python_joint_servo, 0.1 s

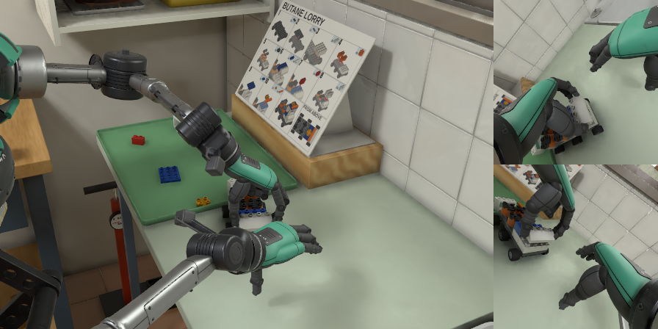R joints 65 55 -73 106 -127 28 -153, 567 -95 64, 26 29 -92, 77 52 38, 96, tips 15 -12 123, 21 106 124, 4 106 125, -13 107 122, -28 104 102. L joints 83 28 -82 99 44 -81 71, 546 18 84, -1 1 -100, -100 1 1, 57, tips 15 -8 125, 24 -81 126, 6 -81 125, -10 -43 56, -22 -42 51. Torso joints 266. Base. Camera 391 -802 674, 14 86 -49, 99 -16 1
right.servo_j([1.137, 0.959, -1.278, 1.843, -2.221, 0.494, -2.670])
right.gripper.move(0.096)
right.move_thumb(0.015, -0.012, 0.123)
right.move_index(0.021, 0.106, 0.124)
right.move_middle(0.004, 0.106, 0.125)
right.move_ring(-0.013, 0.107, 0.122)
right.move_little(-0.028, 0.104, 0.102)
left.servo_j([1.444, 0.488, -1.436, 1.731, 0.776, -1.412, 1.240])
left.gripper.move(0.057)
left.move_thumb(0.015, -0.008, 0.125)
left.move_index(0.024, -0.081, 0.126)
left.move_middle(0.006, -0.081, 0.125)
left.move_ring(-0.010, -0.043, 0.056)
left.move_little(-0.022, -0.042, 0.051)
torso.move(0.266)
base.move(0.000, 0.000, 0.000)

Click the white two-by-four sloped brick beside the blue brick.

right.servo_j([1.137, 0.959, -1.279, 1.843, -2.220, 0.493, -2.671])
left.servo_j([1.431, 0.489, -1.443, 1.730, 0.761, -1.401, 1.244])
left.gripper.move(0.043)
left.move_thumb(0.018, -0.044, 0.118)
left.move_index(0.022, -0.062, 0.123)
left.move_middle(0.005, -0.062, 0.120)
left.move_ring(-0.011, -0.042, 0.056)
